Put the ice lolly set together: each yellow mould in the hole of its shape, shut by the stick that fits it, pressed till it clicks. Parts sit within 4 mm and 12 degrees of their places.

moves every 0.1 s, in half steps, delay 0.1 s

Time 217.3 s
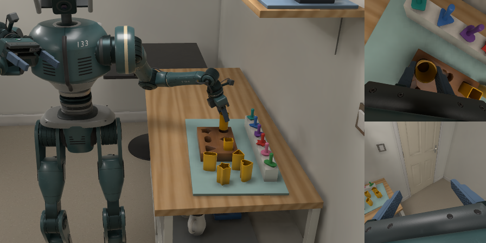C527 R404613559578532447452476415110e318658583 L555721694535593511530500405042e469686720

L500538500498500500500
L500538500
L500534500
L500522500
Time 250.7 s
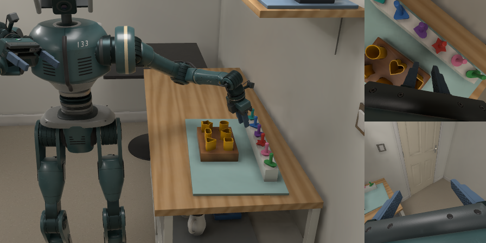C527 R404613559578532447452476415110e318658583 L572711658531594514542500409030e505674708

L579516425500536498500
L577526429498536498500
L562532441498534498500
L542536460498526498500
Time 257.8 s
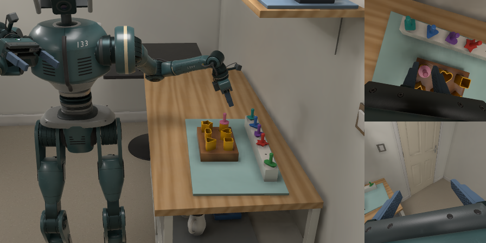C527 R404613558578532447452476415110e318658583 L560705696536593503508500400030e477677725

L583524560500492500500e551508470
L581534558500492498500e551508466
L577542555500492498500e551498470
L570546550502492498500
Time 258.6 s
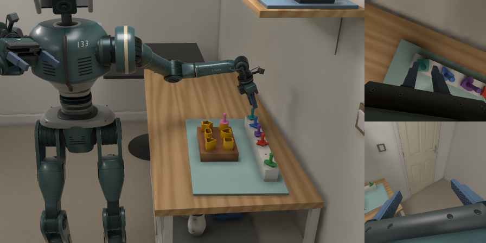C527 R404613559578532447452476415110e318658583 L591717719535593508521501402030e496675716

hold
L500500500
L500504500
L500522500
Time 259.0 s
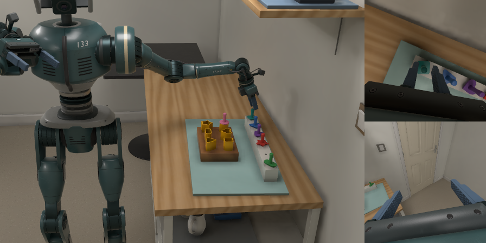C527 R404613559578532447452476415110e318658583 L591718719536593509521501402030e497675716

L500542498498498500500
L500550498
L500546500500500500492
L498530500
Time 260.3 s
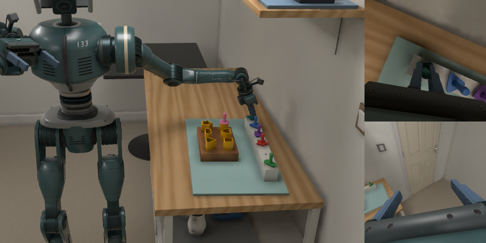C527 R404613559578532447452476415110e318658583 L591729719536593508521500402014e496678713

L500442502e501486510
L500414500e505478514
L497404492500502500500e505474516
L481420462500508500500
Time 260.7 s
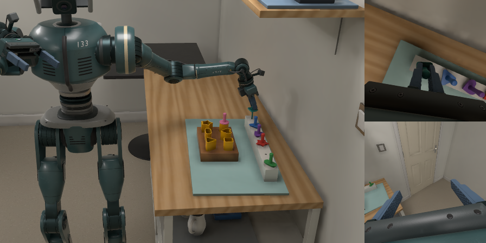C527 R404613559578532447452476415110e318658583 L591719719536593508521500402014e496676715

L464446430500514500500
L452468411500514500500
L448478405500514500500
L449488403500514502500
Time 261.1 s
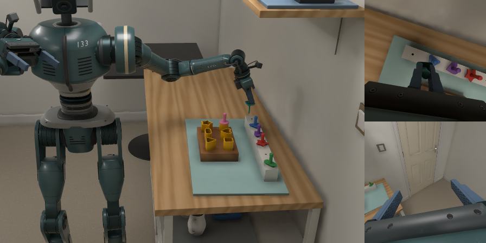C527 R404614559578532447452476416110e318658583 L583705704537593505513501401014e493675718

L449492401498514502500e489522489
L449496401498512502500e493524485
L449498401498512502500
L449500401500514500500
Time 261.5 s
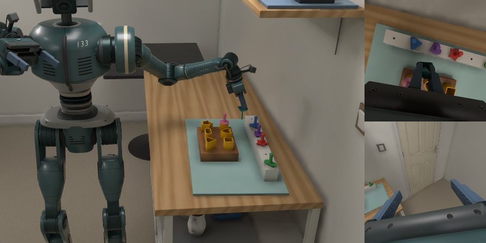C527 R404614559578532447452476416110e318658583 L572703684537593501503500400014e490679717

L449502399500514500500
L449508401498514502500
L452514407498514502500
L462522428498512500500
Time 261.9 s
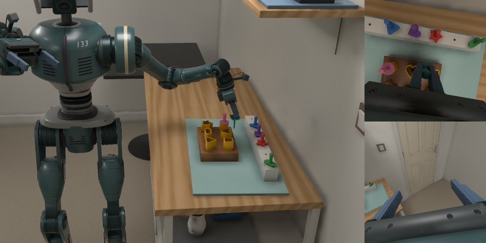C527 R404613559578532447452476416110e318658583 L563704665537593498494500400014e491682714

L474524451500510500500
L486518475
L497506492500504500500
hold
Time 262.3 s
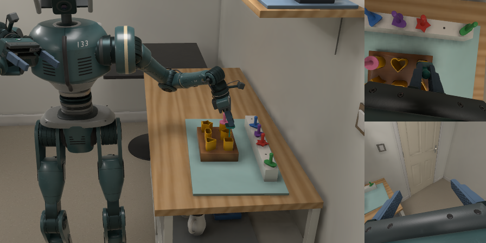C527 R404613559578532447452476415110e318658583 L556708654536593495487500401014e492684711

hold
hold
hold
L498528502
L498556502500500502500
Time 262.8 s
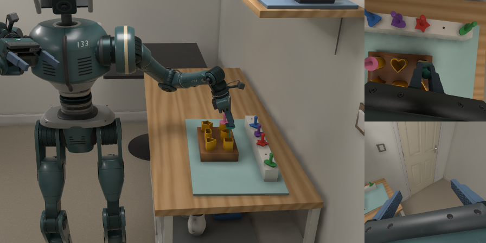C527 R404613559578532447452476415110e318658583 L557708654536593495486500401014e492684711

L498566500
L500558500
L500544500
L500532500
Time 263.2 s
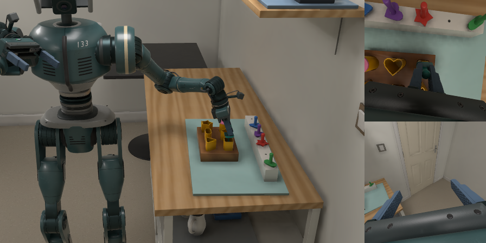C527 R404613559578532447452476415110e318658583 L556720654535593495486500401014e488687712

L498526498
L500522500
L500522500
hold
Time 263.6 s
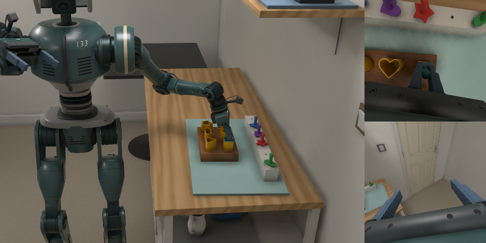C527 R404613559578532447452476415110e318658583 L556724654536593495486500401014e486687711

hold
L500510500
L500502500502498502516
L500500500
hold
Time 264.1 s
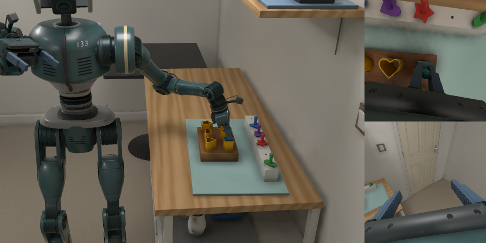C527 R404614559578532447452476416110e317658583 L556724654536593495487500401014e487687711

hold
L502496500
L514482501
L532466505500498500500
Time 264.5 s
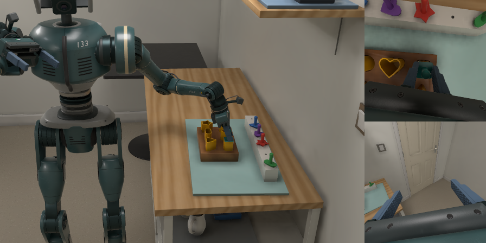C527 R404613559578532447452476415110e318658583 L556724654535593496487500401030e487687711

L555462509
L578466509498496502500
L591476510
L593484510500496500500e555480465
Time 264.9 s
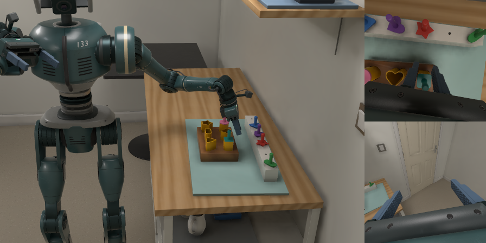C527 R404613559578532447452476415110e318658583 L567717656535594496489500401030e495684709

L591496510500496500500
L585508510500494500500
L566520508
L540528506
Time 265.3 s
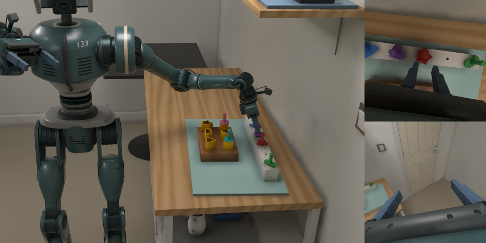C527 R404613559578532447452476415110e318658583 L587716658534594497492499400030e507679701

L518520504
hold
L500500500500498500500
hold
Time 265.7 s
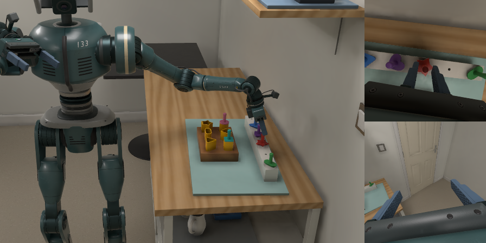C527 R404613559578532447452476415110e318658583 L592719659535594497493500400030e509678699

hold
L502522498502502498500
L503542494
L502550496
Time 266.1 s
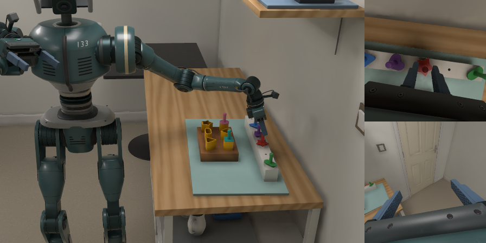C527 R404613559578532447452476415110e318658583 L592721659535594498493500400030e509679698

L500544498500500500492
L498530500
hold
L500502500
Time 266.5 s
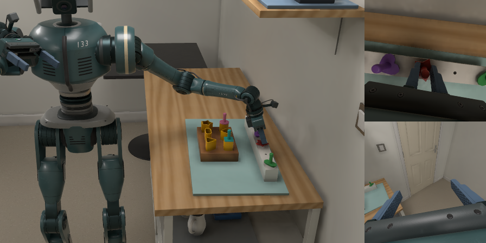C527 R404613559578532447452476415110e318658583 L592729658535594498493501400023e508681697

L500502500500500500478
hold
hold
hold
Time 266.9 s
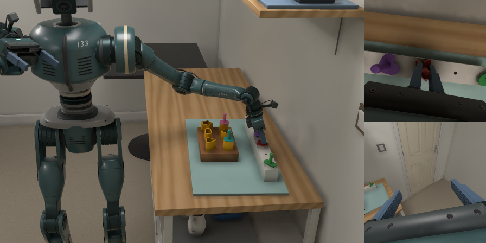C527 R404613559578532447452476415110e318658583 L592730658535594498493501400014e508681697

L500498500
L500476500
L502446500
L502418500
L496406504500498500500e511480507
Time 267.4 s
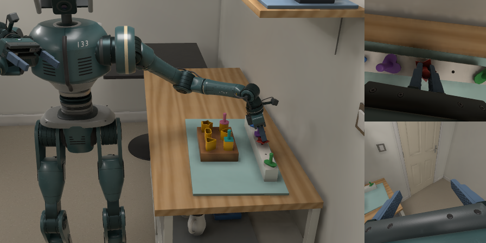C527 R404614559578532447452476415110e318658583 L592725658535594498493501400014e509679698

L474410516500492500500
L449428532500488500500
L429450548500486500500
L419468555500486500500
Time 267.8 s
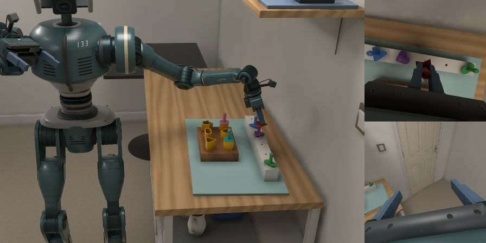C527 R404614558578532447452476415110e318658583 L587707661536593500498500400014e508677702

L413484556500486500500
L411492556500486502500e429512554
L411496556500486502500e426500560
L409500556500486502500e419502553
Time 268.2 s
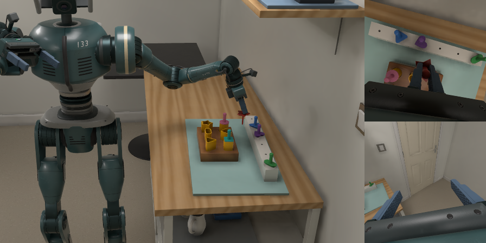C527 R404613559578532447452476415110e318658583 L572702671536593502506500400014e494680713

L408506558500486502500
L409510556500486502500
L411518554500486500500
L417522551500486500500
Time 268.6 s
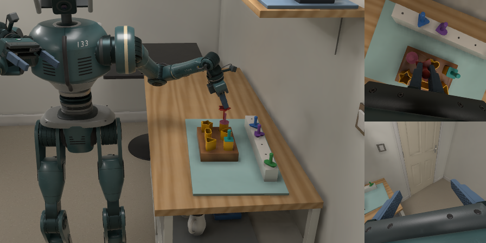C527 R404613559578532447452476415110e318658583 L550702684535594506517500401014e476682722

L436528540500488502500
L459530526500490502500
L481520512
hold
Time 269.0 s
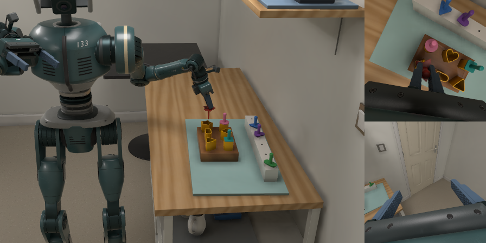C527 R404613559578532447452476415110e318658583 L537707693534594508526499403014e458684724

hold
hold
L500528498502498500500
L500556498
